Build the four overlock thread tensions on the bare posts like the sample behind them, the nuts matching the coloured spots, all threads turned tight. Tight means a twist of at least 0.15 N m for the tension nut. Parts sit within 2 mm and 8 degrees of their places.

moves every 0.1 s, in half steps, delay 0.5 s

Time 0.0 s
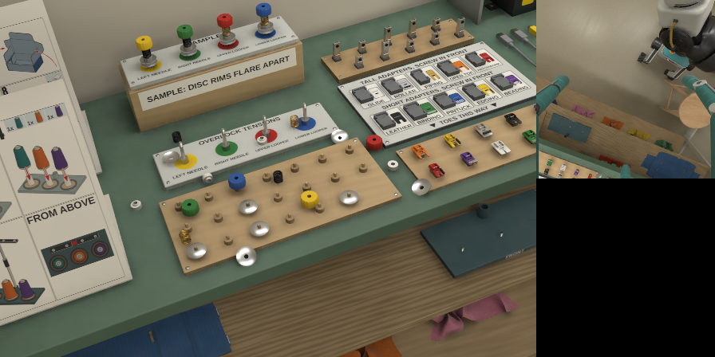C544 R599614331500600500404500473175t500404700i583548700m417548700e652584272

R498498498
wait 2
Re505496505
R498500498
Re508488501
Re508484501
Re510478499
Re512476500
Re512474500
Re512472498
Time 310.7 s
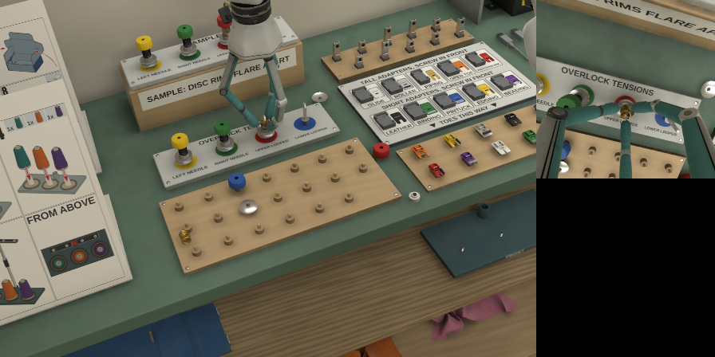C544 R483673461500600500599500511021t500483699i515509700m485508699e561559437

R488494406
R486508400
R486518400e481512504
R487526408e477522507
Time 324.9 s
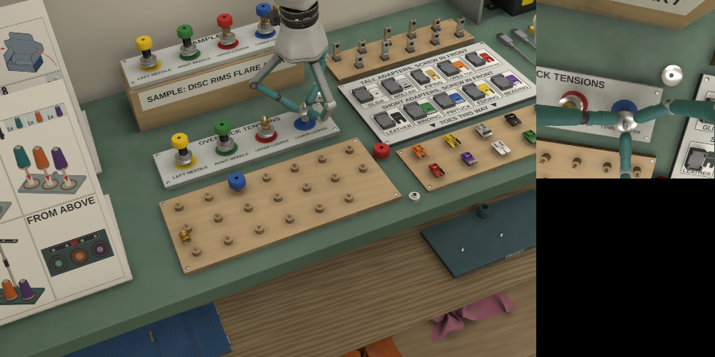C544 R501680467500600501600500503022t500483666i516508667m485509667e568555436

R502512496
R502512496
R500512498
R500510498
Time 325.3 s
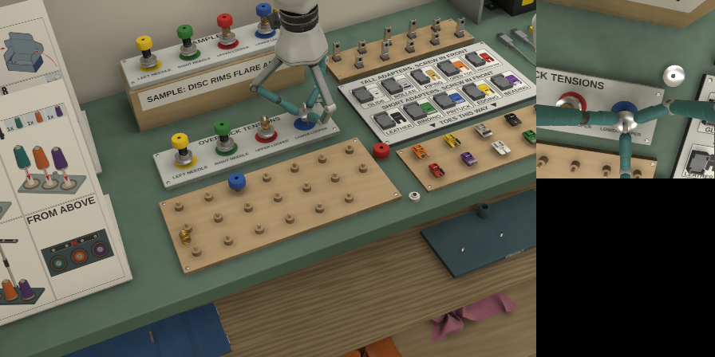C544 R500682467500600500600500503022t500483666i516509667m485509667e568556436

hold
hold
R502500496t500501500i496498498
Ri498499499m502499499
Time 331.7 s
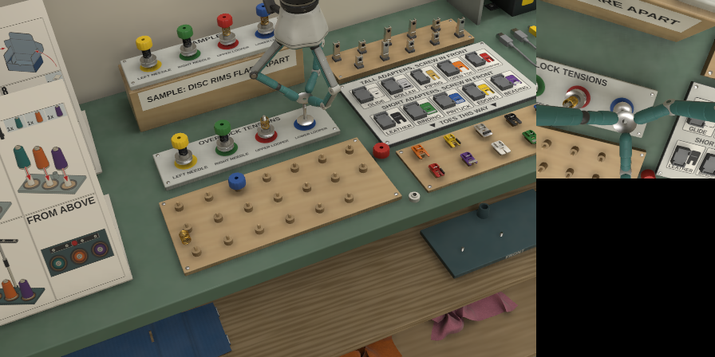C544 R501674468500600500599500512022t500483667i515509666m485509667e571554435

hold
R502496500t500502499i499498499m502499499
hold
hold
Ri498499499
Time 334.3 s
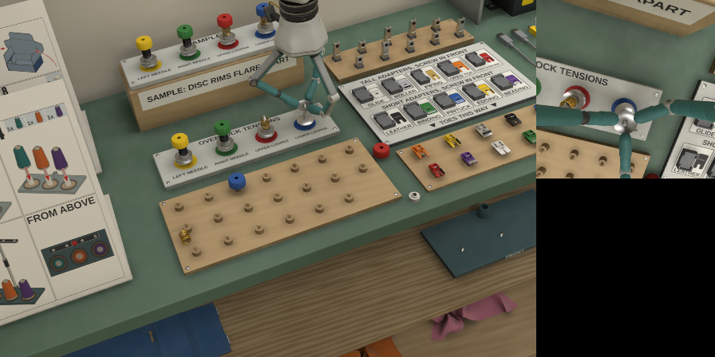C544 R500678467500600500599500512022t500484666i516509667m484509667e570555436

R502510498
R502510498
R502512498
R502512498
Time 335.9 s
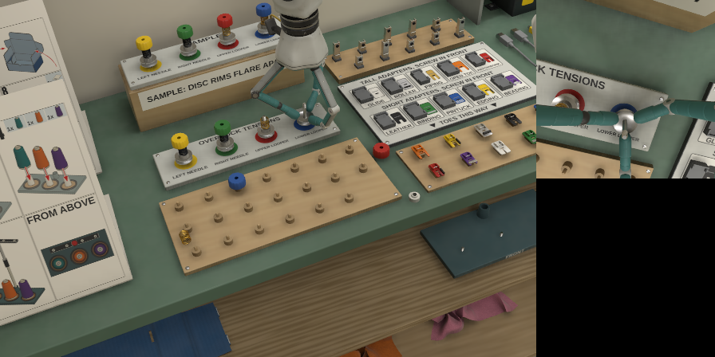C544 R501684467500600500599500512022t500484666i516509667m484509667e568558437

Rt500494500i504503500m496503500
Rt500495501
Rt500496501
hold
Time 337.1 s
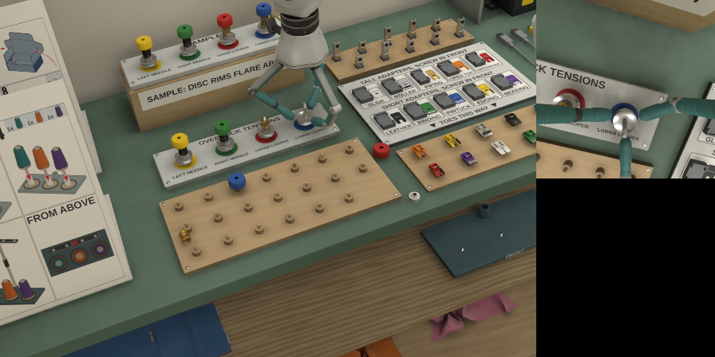C544 R501683467500600500599500512037t500475667i522512667m478512667e568557437

R552468440e545468475
R531482464
hold
hold
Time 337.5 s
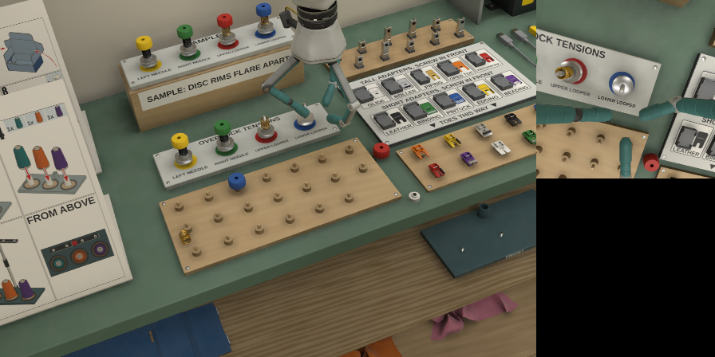C544 R509675458500600500599500512037t500475667i522512667m478512667e575549433

hold
Ri501500501m499500501
Rt500492509i506503509m494503509
Rt500471525i523513525m477513525
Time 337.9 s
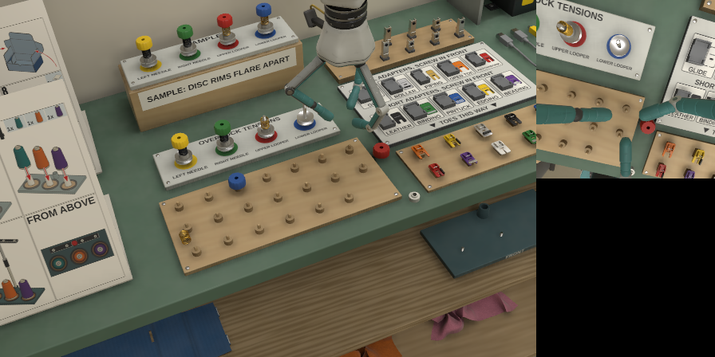C544 R517670449499600501599500511037t500475667i522512667m478512667e584540427

Rt500448530i544526530m456526530
Rt500444519i548528520m452528520
Ri528517507m472517507
Rt500484500i515509500m485509500
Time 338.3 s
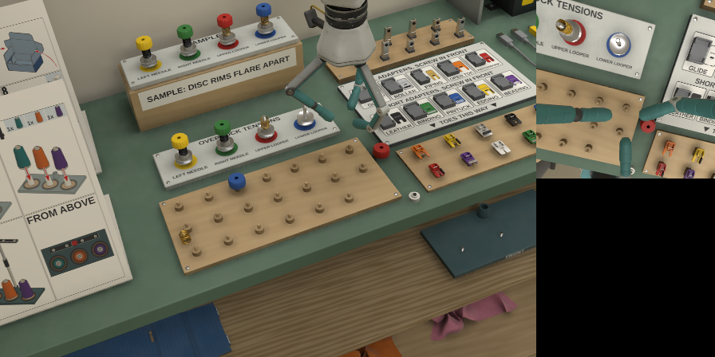C544 R517670449500600500599500511039t500474668i522513668m478513668e584540427

Rm494504499
Ri504502499m496502499
R501496496500498500500t500502500i499499500m501499500
R507496491500494500500t500508500i493496500m506496500
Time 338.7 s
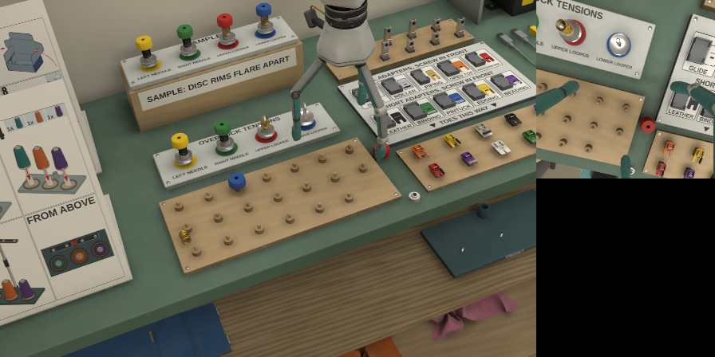C544 R517670449500600500599500511161t500412700i574543700m425543701e584540427

R512496483500490500500t500512500i490494500m510494500
R519496478500486500500t500511499i491495499m509495499
R519494476500484500500t500511499i491495499m509495499
R520496472500482500500t500511500i490494500m509495500
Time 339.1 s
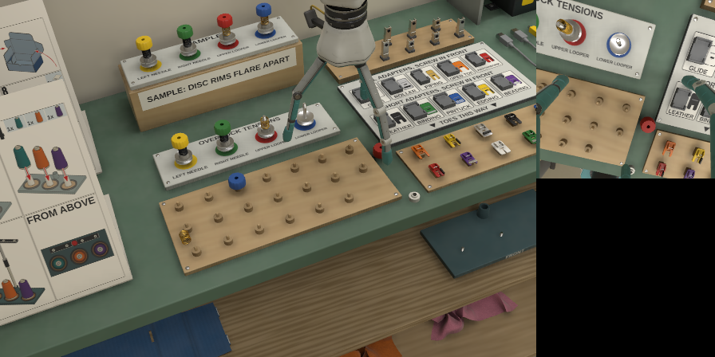C544 R517670449500600500599500511175t500403700i583548700m417548700e584540427

R522500472500482500500t500513500i489494500m511494500
R524502473500482500500t500513500i489494500m511494500
R524502473500482500500t500512500i490494500m510494500
R524504471500482500500t500513500i489494500m510494500
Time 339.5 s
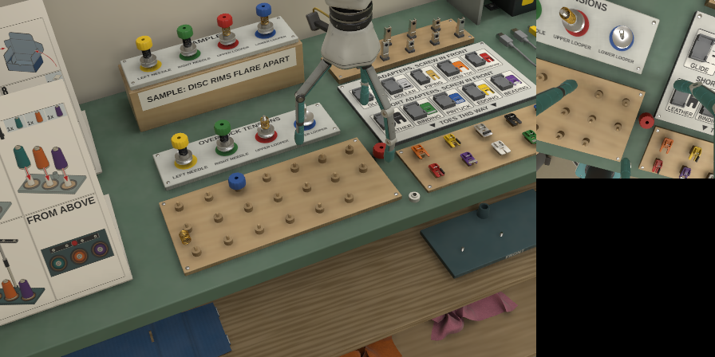C544 R519670446500600500599500517152t500418699i571541700m429541700e586540427

R522504471500482500500t500512500i489494500m511494500
R522504471500482500500t500512500i490494500m510494500
R522504471500480500500t500512500i490494500m510494500
R524506471500480500500t500512500i490494500m510494500
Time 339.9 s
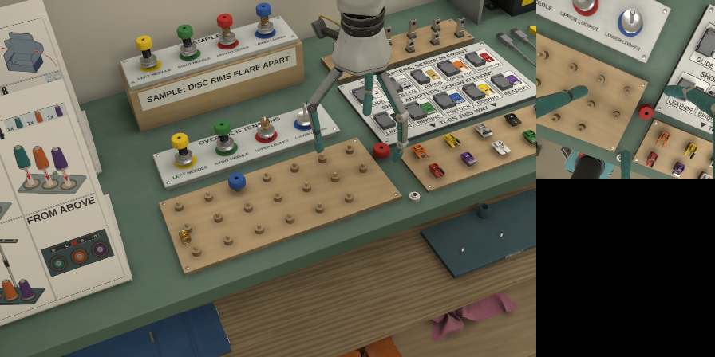C544 R523670442500600500596500528119t500435699i557533699m442533699e589538425

R524506471500480500500t500512500i490494500m510494500
R524504473500482500500t500512500i490494500m510494500
R522504472500482500500t500512500i490494500m510494500
R522504472500482500500t500512500i490494500m510494500
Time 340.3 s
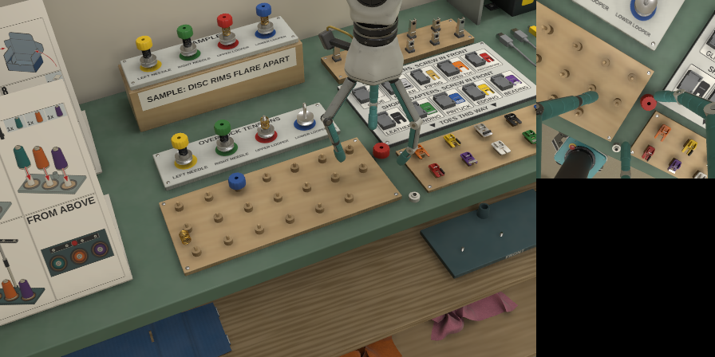C544 R526671437500600500593500538088t500451699i544526699m455526699e591537424

R524506471500482498500t500511500i490494500m510494500
R524506471500482498500t500505500i491495500m510494500
R524506471500480500500t500503500i496498500m504498500
R522504472500480500500i499500500
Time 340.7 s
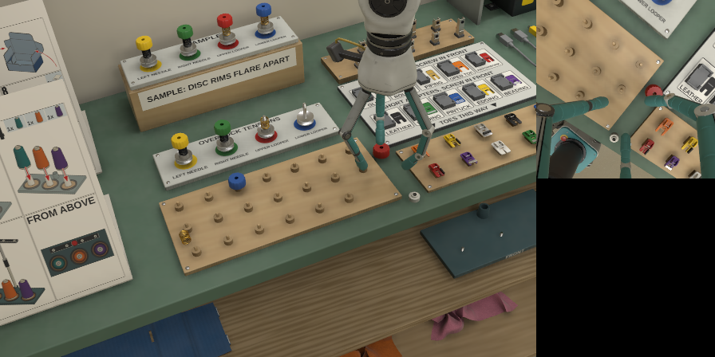C544 R530673433499600500588501548057t500467699i531518699m468518699e594537422

R522504472500482500500t500506498i495497498m505497498
R522506472500482500500t500501500i499499500m502499500
R519508474500484500500t500501500i498498500m503498500
R519508474500484500500t500505499i494496498m506496498e512510503
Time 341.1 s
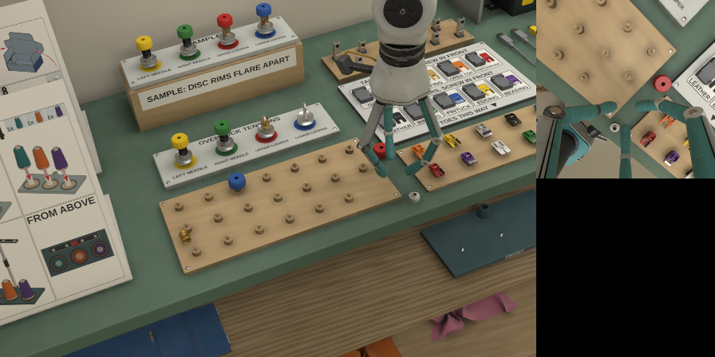C544 R534674428500600500582500558030t500479699i519511699m481511700e596536421

R519506476500484500500t500499500i500500501m500500501
R514504482t500497501m498502501
hold
hold
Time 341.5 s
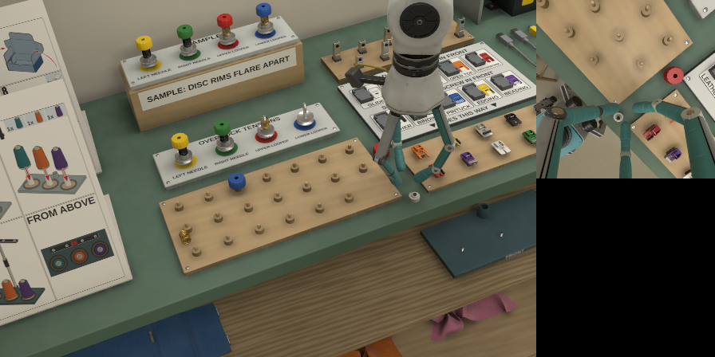C544 R538675424500600500575500566024t500482699i516509699m484509699e598535420

Ri501501500m499500500
hold
hold
hold
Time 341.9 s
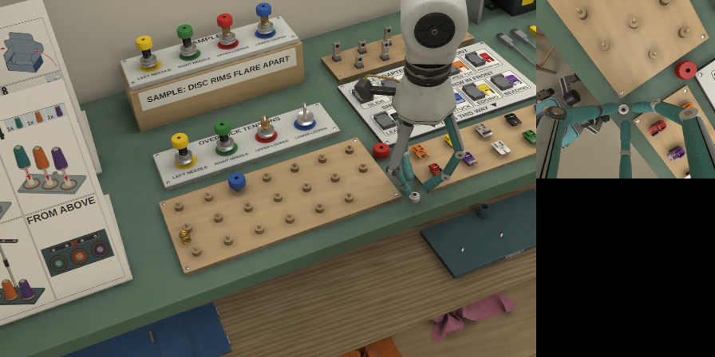C544 R541676421499600500569500572024t500481699i516509700m484509699e600535420

hold
R499500496
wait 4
R500500498
R500504498
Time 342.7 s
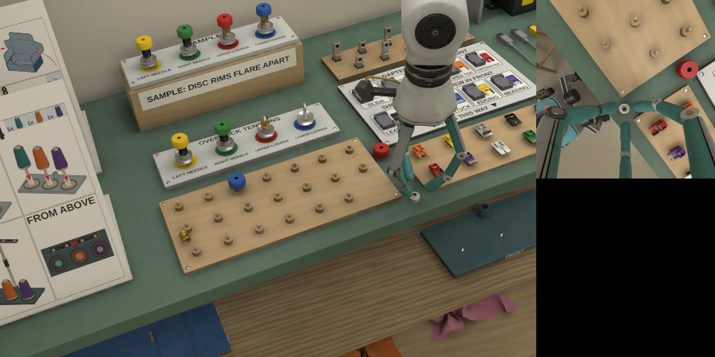C544 R541677421500600500569500572026t500481700i517510700m483510700e600535420

R501508496
R501510496
R500512498
R498512498
R498512498
R498512498
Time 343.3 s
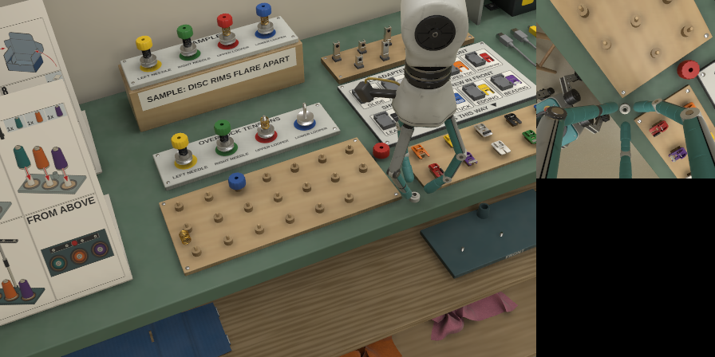C544 R541677420500600500569500572026t500481700i517510700m483510700e599536420

R500512498
R500510498
R500506498
hold
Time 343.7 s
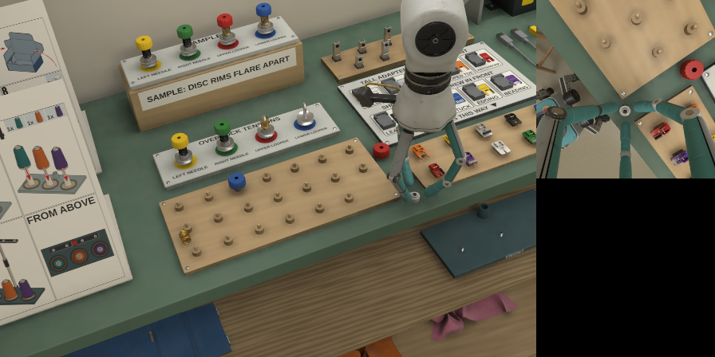C544 R541679420500600500569500572026t500481700i517510700m483510700e598537421

hold
Rt500505500i496498500m504498500
hold
Rt500505500
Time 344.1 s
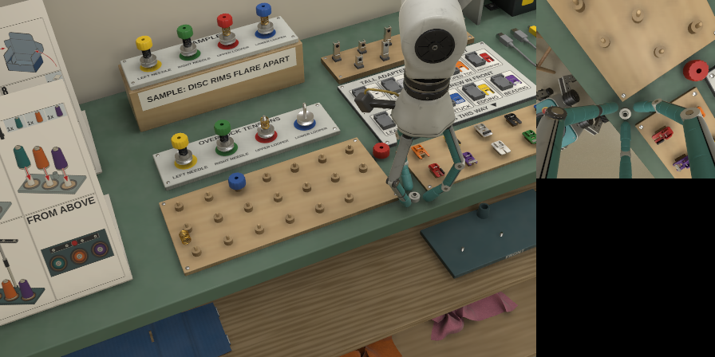C544 R541682420500600500569500572026t500481700i517510699m483509699e596538423

Rt500505500i496498500m504498500
Rt500505500i496498500
Rt500505500i496497500m504498500
Rt500502499i498498499m502499499
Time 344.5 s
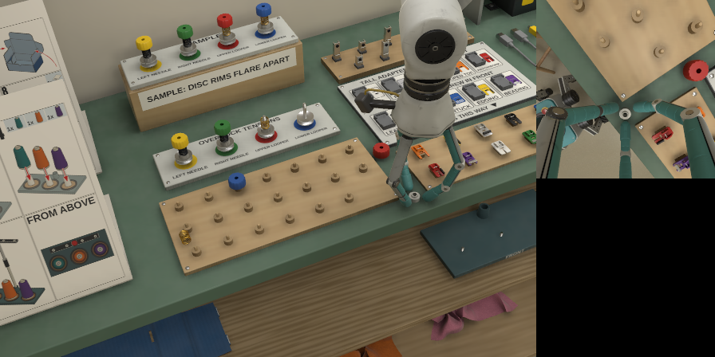C544 R541682420500600500569500572022t500484699i515509699m485509699e596538423

Rt500502499i497498499m503498499
R500500498
R500492498
R489480511
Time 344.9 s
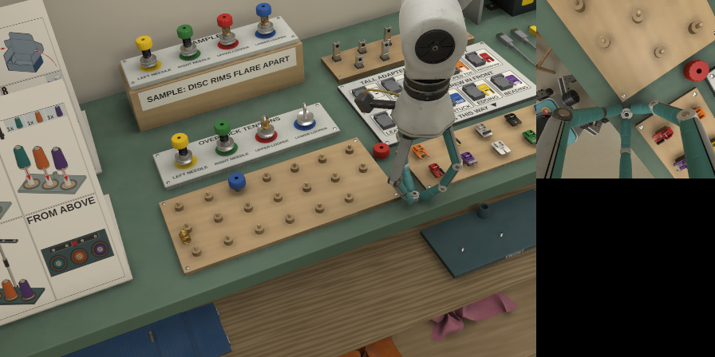C544 R541681420499600500569500572014t500488700i512507700m488507700e596538423

R467464534
R446456562
R427460582
R416464592e472538531
R411468598e463544536
R411468598e455546537
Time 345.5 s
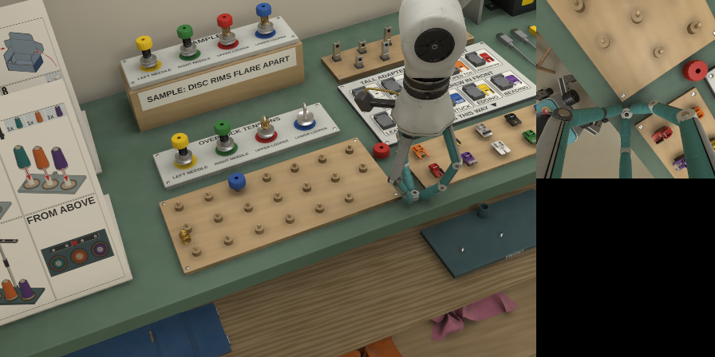C544 R541681421500600500569500572013t500488699i512507700m488507699e597537422

R413470598e445546537
R413470598e441546537
R413470598
R418474592
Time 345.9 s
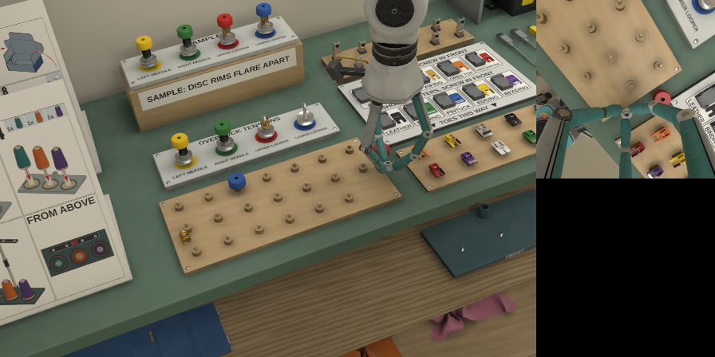C544 R530674433500600500569500572013t500488699i512507700m488507699e595540424

R427484582
R446492560
R470496532
hold
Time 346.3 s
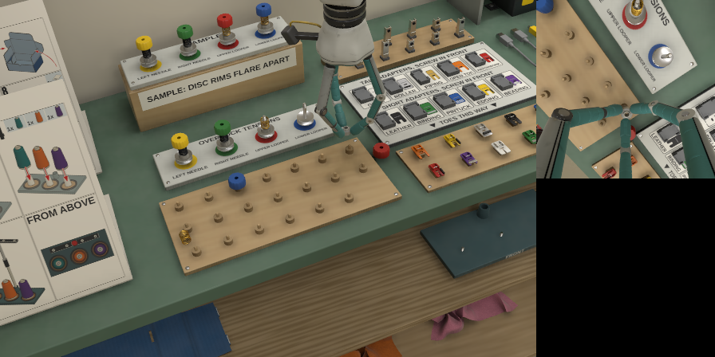C544 R515669451500600499569500572013t500488699i512507700m488507699e587547430

hold
hold
hold
hold
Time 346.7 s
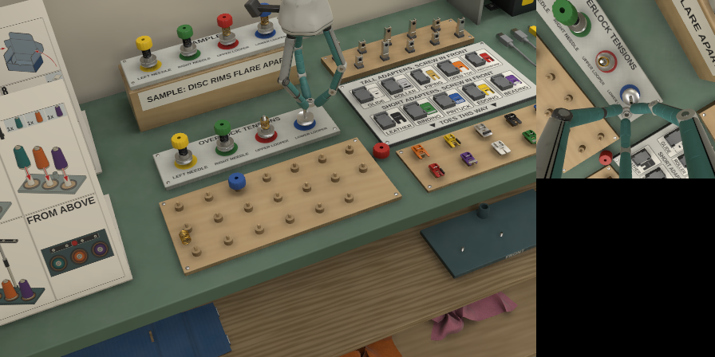C544 R502667466500600499569501572013t500488699i512507700m488507699e577553435

hold
R502498498
hold
R502496498
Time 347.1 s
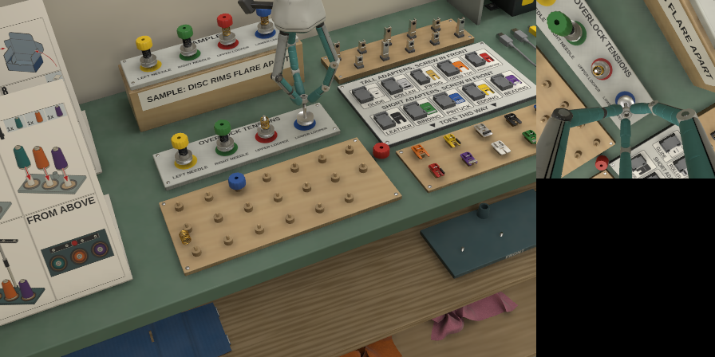C544 R500666467500600500569500572013t500488699i512507700m488507699e575554435

R502496498
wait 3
R501500496i496498499m503500499
R501504494
R501508494
R501512496
R501512496
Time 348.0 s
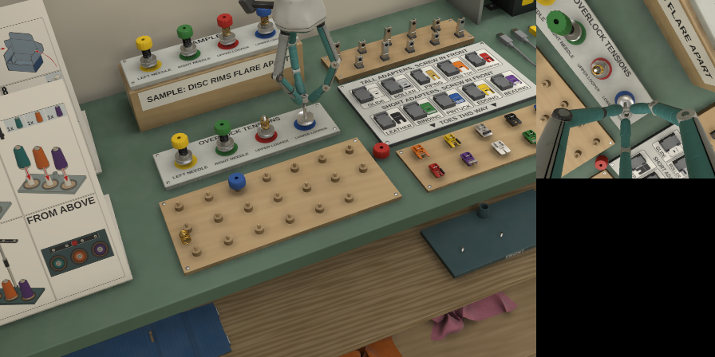C544 R500666467500600500569500572013t500488699i512507700m488507699e576554435

R500512498
hold
R502504498
R502500498
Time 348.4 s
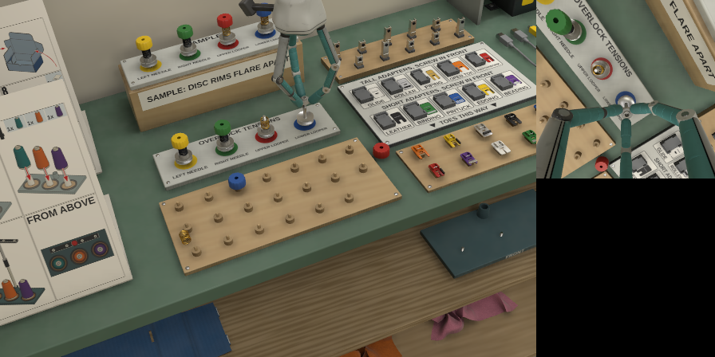C544 R500668467500600500569500572013t500488699i512507700m489507699e575554435

R500498498
R498498498m503498499
R499498496
hold
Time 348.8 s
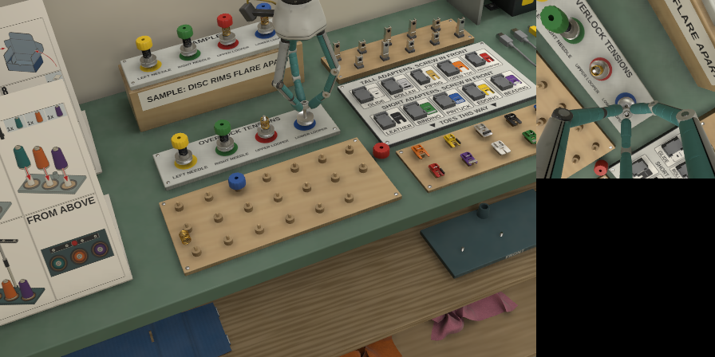C544 R500670467500600500569500572013t500488699i512507700m489507699e575555435

R503498494
R504500497
R502504498
R502508500
R500510498
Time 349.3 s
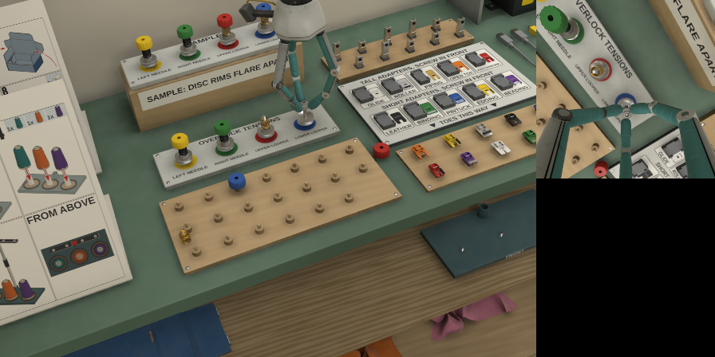C544 R500670467500600500569500572013t500488699i512507700m488507699e574555435

R500510498
R501510496
R502512498
R502512498
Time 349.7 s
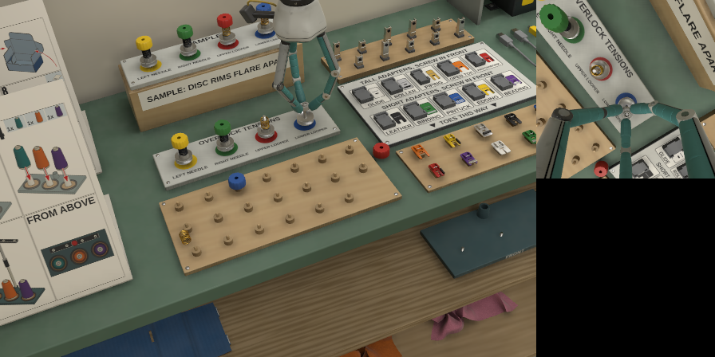C544 R500670467500600500569500572013t500488699i512507700m489507699e574555435

R502512498
hold
hold
R500498498
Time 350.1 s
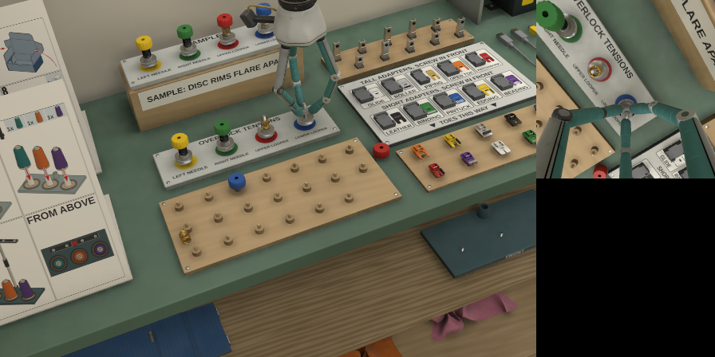C544 R500673467500600500569500572013t500488699i512507700m488507699e574556436

hold
hold
Rt500501500i498499499m501499500
Rt500499500i501500500m501500500
